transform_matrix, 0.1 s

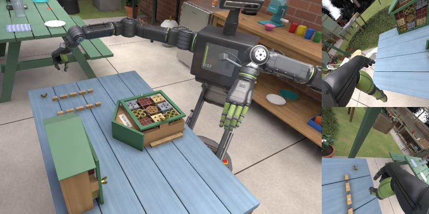R 454 -727 151, 1 0 -100, 27 -96 0, 13, tips 15 27 124, 15 67 125, 7 44 75, -10 41 66, -22 39 59. L 501 160 267, 0 0 -100, -100 0 0, 96, tips 15 12 123, 21 -106 124, 4 -106 125, -13 -107 122, -28 -104 102. Base. Camera 1204 226 771, -72 -34 -60, -48 87 8
right matrix: 0.962 0.272 0.006 0.454 0.272 -0.962 0.003 -0.727 0.006 -0.001 -1.000 0.151; gripper: 0.013; thumb: 0.015 0.027 0.124; index: 0.015 0.067 0.125; middle: 0.007 0.044 0.075; ring: -0.010 0.041 0.066; little: -0.022 0.039 0.059
left matrix: 0.000 -1.000 -0.003 0.501 -1.000 0.000 0.001 0.160 -0.001 0.003 -1.000 0.267; gripper: 0.096; thumb: 0.015 0.012 0.123; index: 0.021 -0.106 0.124; middle: 0.004 -0.106 0.125; ring: -0.013 -0.107 0.122; little: -0.028 -0.104 0.102
base: 0.000 0.000 0.000

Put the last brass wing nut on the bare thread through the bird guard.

right matrix: 0.962 0.273 0.006 0.454 0.273 -0.962 0.002 -0.726 0.006 -0.001 -1.000 0.152; thumb: 0.016 0.027 0.124; index: 0.015 0.066 0.126; ring: -0.010 0.041 0.067; little: -0.021 0.039 0.059
left matrix: 0.000 -1.000 -0.003 0.500 -1.000 0.000 0.000 0.161 0.000 0.003 -1.000 0.267
base: -0.017 -0.052 0.064
